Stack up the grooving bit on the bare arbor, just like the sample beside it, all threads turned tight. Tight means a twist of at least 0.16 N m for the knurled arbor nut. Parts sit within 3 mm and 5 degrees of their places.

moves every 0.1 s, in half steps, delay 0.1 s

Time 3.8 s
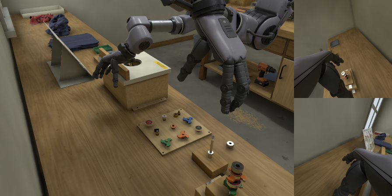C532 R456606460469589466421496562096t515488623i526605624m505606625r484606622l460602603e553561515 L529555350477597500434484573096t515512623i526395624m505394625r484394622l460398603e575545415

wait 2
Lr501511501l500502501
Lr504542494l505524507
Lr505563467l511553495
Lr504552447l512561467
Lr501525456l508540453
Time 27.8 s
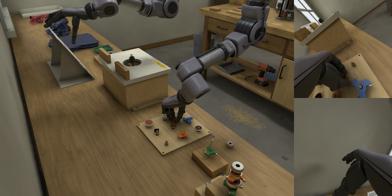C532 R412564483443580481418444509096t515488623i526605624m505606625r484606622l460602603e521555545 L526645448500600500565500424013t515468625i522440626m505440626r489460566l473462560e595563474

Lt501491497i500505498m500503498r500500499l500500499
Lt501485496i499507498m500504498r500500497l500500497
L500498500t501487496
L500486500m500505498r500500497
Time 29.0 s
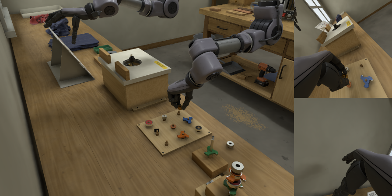C532 R412564483444580481418444509096t515488623i526605624m505606625r484606622l460602603e520555545 L532620435500600499577499437010t515466624i521441626m505441625r488459557l473461553e613561464

L539460404502476499500r500499499
L542478397501476502500
L542492397501478502500t502487496i499508497m500506498r500499499l500499499
L542500397500478500500t501489497i499507498m500505498
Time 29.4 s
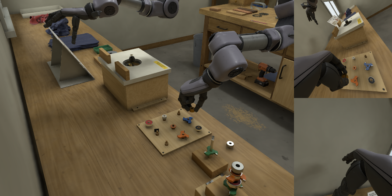C532 R412564483444580481418444509096t515488623i526605624m505606625r484606622l460602603e520555545 L540613414500600500587500451010t515466624i521441626m505441625r488458556l472461551e626551443

L539502399498478501500t501490497
L536502415498478501500
L529504432500478500500
L518510458500482500500t502488497
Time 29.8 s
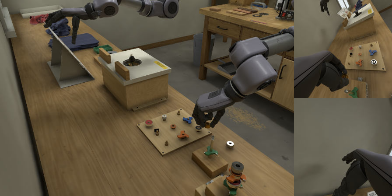C532 R412564483444580481418444509096t515488623i526605624m505606625r484606622l460602603e520555545 L548613394500600501594500467011t515467624i521441626m505441625r488457555l472460550e631543432

L507512480500486500500
L503510494t502487496i499507497
hold
L498500501497500499500
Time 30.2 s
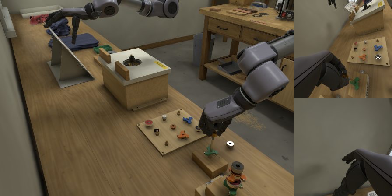C532 R412564483443580481418444509096t515488623i526605624m505606625r484606622l460602603e521555545 L550615390500600501597500475011t515467624i521441626m505441625r488457555l472460550e631543432

hold
hold
hold
hold
hold
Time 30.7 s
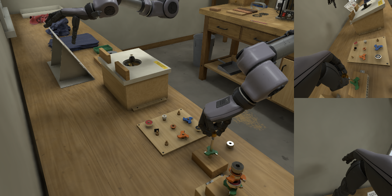C532 R412564483443580481418444509096t515488623i526605624m505606625r484606622l460602603e521555545 L550615390501600500597499475011t515466624i521441625m505441625r488457555l472460550e631543432

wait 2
L501502502
L502504504
L504508503
L502510499
L500510500
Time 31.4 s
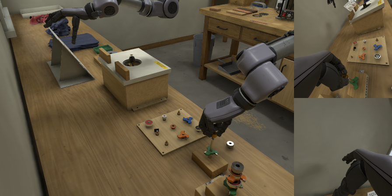C532 R412564483443580481418444509096t515488623i526605624m505606625r484606622l460602603e521555545 L551616390501600500597499475011t515466624i521441625m505441625r488457555l472460550e631544433

L498508501
L500508500
hold
hold
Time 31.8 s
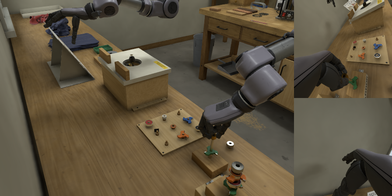C532 R412564483443580481418444509096t515488623i526605624m505606625r484606622l460602603e521555545 L550618390500600500597500475011t515466624i522441625m505440625r488457555l472460550e630544433

hold
L500512500
L500526500
L500538500
L500544500
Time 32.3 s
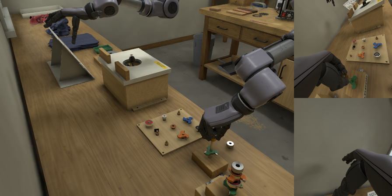C532 R412564483443580481418444509096t515488623i526605624m505606625r484606622l460602603e521555545 L550622391501600500597500475011t515466624i522441625m505440625r488457555l472460550e627547435

L500542500
L500534500
L500524500
L500518500
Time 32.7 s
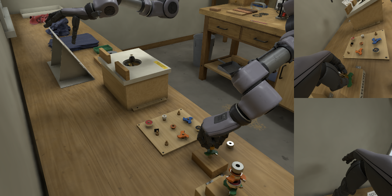C532 R412564483443580481418444509096t515488623i526605624m505606625r484606622l460602603e521555545 L550630391500600500597500475011t515466624i522441625m505440625r488457555l472460550e622549437

hold
L500502500
hold
hold
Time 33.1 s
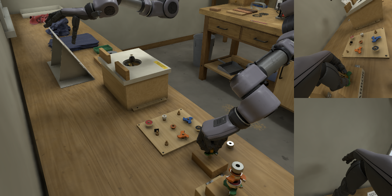C532 R412564483443580481418444509096t515488623i526605624m505606625r484606622l460602603e521555545 L550632391501600500597500475011t515466624i522441625m505440625r488457555l472460550e621550437

Lt501491497i500506498m500504498
L500498500t500497499i500502499m500501499
L502496499t500501500i500499500m500499500
L502494499
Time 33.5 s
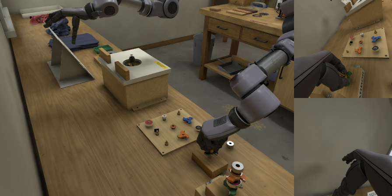C532 R412564483443580481418444509096t515488623i526605624m505606625r484606622l460602603e521555545 L550631391500600500597500475012t515467624i522441625m505440625r488457555l472460550e621550437

L500486500i500499500m500499500
L500474500t500501500i500499500m500499500
L500456500t500503500i500497500m500497500
L498440501501500502500t500507500i501492500m500493500r500501503l500501502
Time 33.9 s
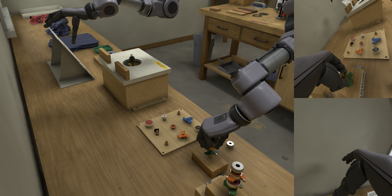C532 R412564483443580481418444509096t515488623i526605624m505606625r484606622l460602603e520555545 L550627391501600500597499475015t515468624i522439626m505438625r488457555l472460550e625548436

L491430509500502504500t500509500i501490500m500491500r500503506l500501504
L479430525498506505500t500511500i501489500m500489500r500502507l500501505
L460464547497510506500t500511500i501490500m500489500r500502506l500501505
L442502565498514508500t500509500i501491500m500491500r500500505l500501504
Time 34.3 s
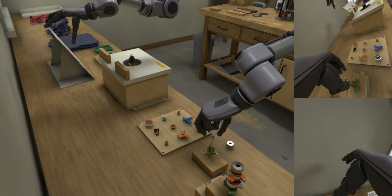C532 R412564483444580481418444509096t515488623i526605624m505606625r484606622l460602603e521555545 L547613394498600498596502472036t515479624i523427626m505427625r489459561l473461555e631545435

L434522575497514511500l500501504
L433522573497514511500r500500502
L436522571496514509500
L435524574494514510500
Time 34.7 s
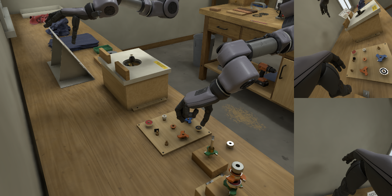C532 R412564483443580481418444509096t515488623i526605624m505606625r484606622l460602603e521555545 L533617410490599497592508462050t515486624i523420626m505420625r489460565l473462559e620556449

L437522573494514510500
L436522571493514508500
L434522572493514508500
L434524575494514510500
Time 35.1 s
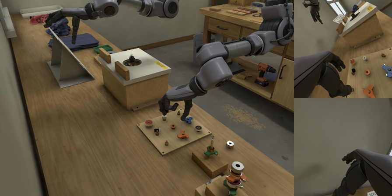C532 R412564483443580481418444509096t515488623i526605624m505606625r484606622l460602603e521555545 L518622425483598493587512452051t515486624i523420626m505420625r489460566l473462559e607562465

L437530568494514510500
L440538562493514508500
L453546544493514508500
L471550522493512508500
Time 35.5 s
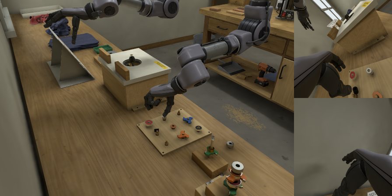C532 R412564483443580481418444509096t515488623i526605624m505606625r484606622l460602603e521555545 L505629440475596491580515442051t515486624i523420626m505420625r489460566l473462559e594563475

L485542506494510506500
L492528502496508505500
L497514499497504504500
hold
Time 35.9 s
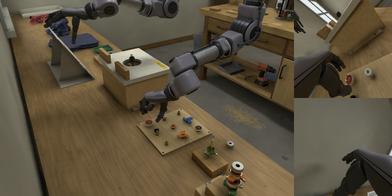C532 R412564483443580481418444509096t515488623i526605624m505606625r484606622l460602603e521555545 L501637441470595489575516436051t515486624i523420626m505420625r489460566l473462559e590563473

hold
hold
L493508499506500485500t500497500i500502500m500502500
L486518496511500469500t500494500i500505500m500505500
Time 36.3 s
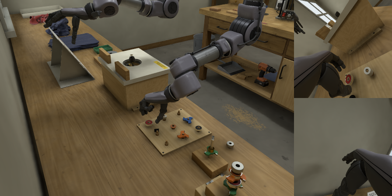C532 R412565483444580481418444509096t515488623i526605624m505606625r484606622l460602603e521555545 L501639441474596490575514436050t515485624i523420626m505421625r489460566l473462559e588563473

L480520493514500463500m500505500
L487520493513500466500t500495500i499505500m500505500
L492516498509500475500t500496500i499506500m500505500
L496512500506500485500t500496500i499506500m500505500
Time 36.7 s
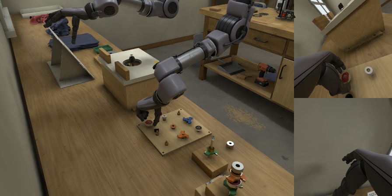C532 R412564483443580481418444509096t515488623i526605624m505606625r484606622l460602603e521555545 L499643440498600499577501436037t515479625i523427626m505427625r489460566l473462559e574559466

L498508501t500496500i499506500m500505500
Lt500496500i499506500m500505500
Lt500495500i499506500m500505500
Lt500495500i499506500m500505500
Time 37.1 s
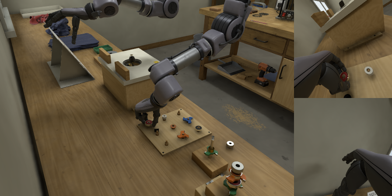C532 R412564483443580481418444509096t515488623i526605624m505606625r484606622l460602603e521555545 L499644440500600500577500437027t515475625i522434626m505433625r489460566l473462559e572558465

Lt500499500i500502500m500501500
Lt501493498i500504498m500503498l500500499
Lt502486496i500506497m500505497r500500497l500500497
Lt502482495i499508497m500507497
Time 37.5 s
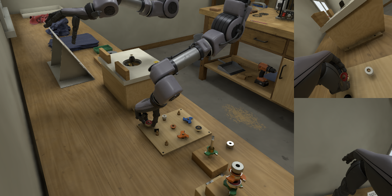C532 R412564483443580481418444509096t515488623i526605624m505606625r484606622l460602603e521555545 L499644440500600500577500437025t515475624i522435625m505434625r489460565l473462558e572558466

Lr500500497
Lr500500497l500500498
L499498498l500500498
L499488498i499509498r500500497l500500498
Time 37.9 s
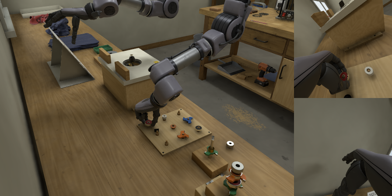C532 R412564483443580481418444509096t515488623i526605624m505606625r484606622l460602603e521555545 L499644440500600500577500437024t515473624i522435625m505434625r489460561l473462555e572558465

L499474498r500499497l500500498
L504456498500498500500
L510438490500492500500r500499497l500499498
L527428474500488500500
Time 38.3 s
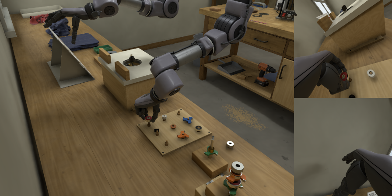C532 R412564483443580481418444509096t515488623i526605624m505606625r484606622l460602603e520555545 L500635439500600500579500439024t515473624i522435625m505434625r488459558l473462553e577560468

L543426458500488500500
L556432447502486499500r500499499l500499498
L562438442502486499500
L565450435502486499500
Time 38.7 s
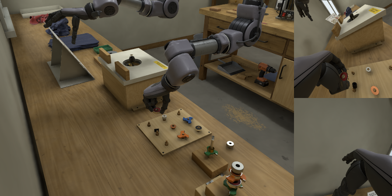C532 R412564483444580481418444509096t515488623i526605624m505606625r484606622l460602603e520555545 L511619429500600500585500447024t515474624i522435625m505434625r488458556l472460551e591562464

L569462431499486498500
L575474428499486498500
L573488429502486499500
L575496425502486499500
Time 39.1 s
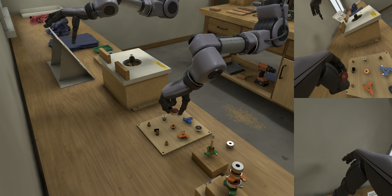C532 R412564483444580481418444509096t515488623i526605624m505606625r484606622l460602603e520555545 L526613414500600500590500456024t515473624i522435625m505434625r488458556l472460551e609558450

L577500424500486500500
L576504427500486500500
L573504429500486500500
L562502439500486500500
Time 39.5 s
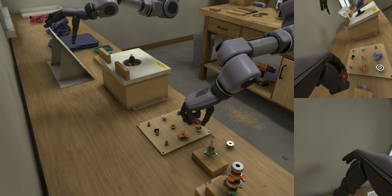C532 R412564483444580481418444509096t515488623i526605624m505606625r484606622l460602603e520555545 L542614398501600500594499466024t515473624i522435625m505434625r488458556l472460551e625548436

L548502451498486501500
L530510472498488501500
L514514488500492500500
L505510497
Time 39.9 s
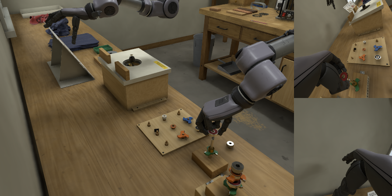C532 R412564483444580481418444509096t515488623i526605624m505606625r484606622l460602603e520555545 L550616391500600500597500474024t515474624i522435625m505434625r488458556l472460551e631543433

L499502498500498500500
hold
hold
L500500500
L503504501
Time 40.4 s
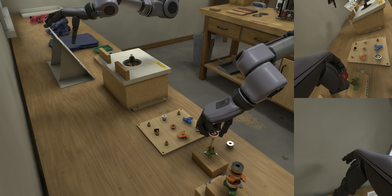C532 R412564483443580481418444509096t515488623i526605624m505606625r484606622l460602603e521555545 L550616390500600500597500475024t515474624i522435625m505434625r488458556l472460551e630544433

L503508501
L501510502
L500508500
L500508500
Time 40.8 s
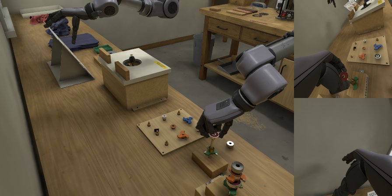C532 R412564483443580481418444509096t515488623i526605624m505606625r484606622l460602603e521555545 L550618391500600500597500475024t515474624i522435625m505434625r488458556l472460551e630544433

L500508500
L502508499
hold
hold
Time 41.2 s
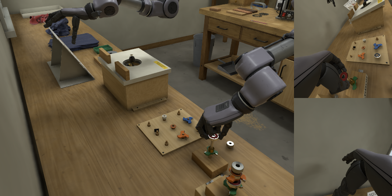C532 R412564483443580481418444509096t515488623i526605624m505606625r484606622l460602603e521555545 L550619391500600500597500475024t515473624i522435625m505434625r488458556l472460551e629545434

hold
L502516499
L502532499
L500540500
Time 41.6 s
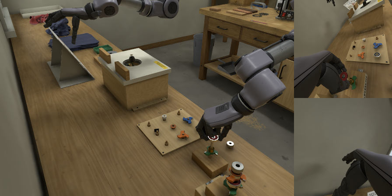C532 R412564483443580481418444509096t515488623i526605624m505606625r484606622l460602603e521555545 L550622391500600500597500475024t515473624i522435626m505434625r488458556l472460551e627546435

L499540498
L500532500
L500522500
hold
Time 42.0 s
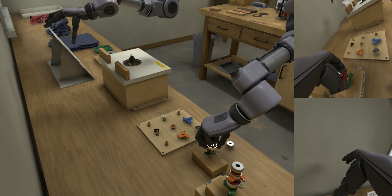C532 R412564483443580481418444509096t515488623i526605624m505606625r484606622l460602603e521555545 L550629391500600500597500475024t515473624i522435626m505434625r488458556l472460551e623549437

L502504499
hold
hold
Lt501489497i500507498m500505498
L499498498t500496499i500502499m500502499
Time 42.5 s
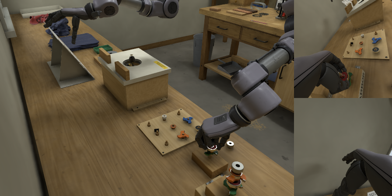C532 R412564483443580481418444509096t515488623i526605624m505606625r484606622l460602603e521555545 L550630391500600500597500475024t515473624i522435626m505434625r488458556l472460551e622549437

L501496497t500501500i500499500m500499500
L501494497
L500484500t500501500i500499500m500499500
L500472500t500501500
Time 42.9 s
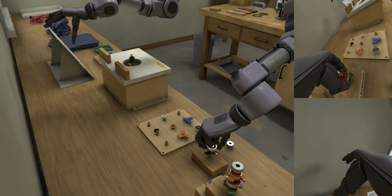C532 R412564483443580481418444509096t515488623i526605624m505606625r484606622l460602603e521555545 L550628391500600500597500475028t515475624i522433626m505432625r488458556l472460551e624549436

L500458500t500503500i500497500m500497500
L498444501t500506500i501492500m500494500r500501503l500501502
L492434514496494505500t500509500i501489500m500491500r500501505l500501504
L481434533491488509500t500511500i501489500m500489500r500501505l500501504
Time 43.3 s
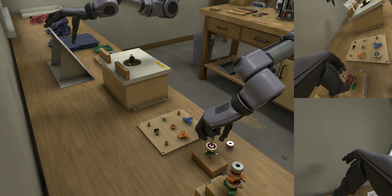C532 R412564483444580481418444509096t515488623i526605624m505606625r484606622l460602603e520555545 L549617391499600499597500477039t515480624i523426626m505426625r488459558l473461552e631544434

L469458560489484513500t500511500i501490500m500489500r500501506l500501505
L459486575488482516500t500507500r500501505l500501505
L457500576487478518500r500501504
L465502562487478518500
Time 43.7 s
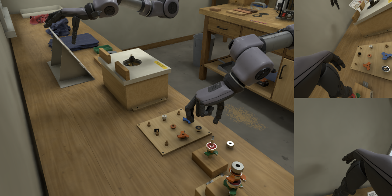C532 R412564483444580481418444509096t515488623i526605624m505606625r484606622l460602603e520555545 L541611405489599489599510490059t515490624i524416626m505416625r489460565l473462558e637550449

L475500543490482515500r500500501l500500501
L484500529492488511500
L492500515495494507500
hold
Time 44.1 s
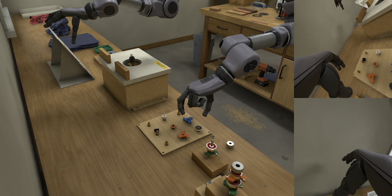C532 R412564483443580481418444509096t515488623i526605624m505606625r484606622l460602603e520555545 L537611412482597482598518499060t515491624i524416626m505416625r489460566l473462559e636554463

hold
hold
B500499500
B504491500
L498500501 B509477500
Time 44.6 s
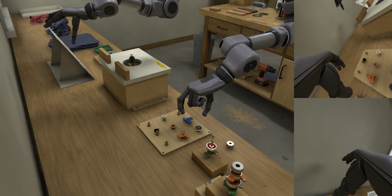C532 R412564483444580481418444509096t515488623i526605624m505606625r484606622l460602603e519555546 L537611412482597481598518499060t515491624i524416626m505416625r489460566l473462559e635554464

B515463500
B518455500
B518455500
B515463500
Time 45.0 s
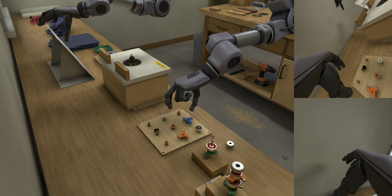C532 R397564494443580481418444509096t515488623i526605624m505606625r484606622l460602603e505555557 L523611423482597482598518499060t515491624i524416626m505416625r489460566l473462559e620554475

B510475500
hold
hold
hold
